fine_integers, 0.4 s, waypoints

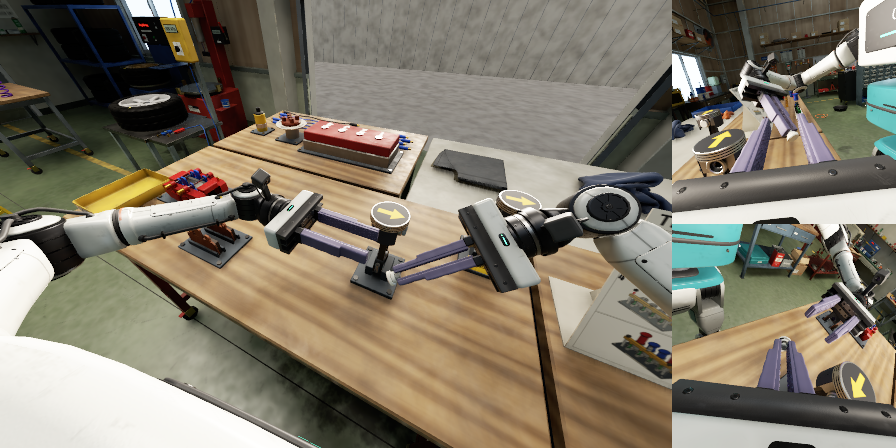R 394 -9 179, -29 80 -53, 75 53 39, 10. L 404 63 219, -12 -99 0, -99 12 0, 44. Base. Head 19 44. Camera 148 27 508, 68 24 -69, 33 -94 0
39376,-893,17917,-8378,-21445,-9566,971,40430,6299,21899,11166,-12652,11241,4450,0,0,0,3388,7604

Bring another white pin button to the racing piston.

39370,-198,19254,-10194,-18355,-10935,3,40399,6303,21923,11165,-12652,11241,4449,-1,0,-3,3391,7605
